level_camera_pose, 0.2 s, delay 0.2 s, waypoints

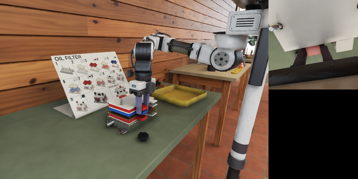R 37 269 625, 1 100 -1, 62 1 78, 36. Base. Camera 346, 0 29 96, 100 -2 0
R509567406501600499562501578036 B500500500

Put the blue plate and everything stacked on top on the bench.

R509560406500600500563500578026
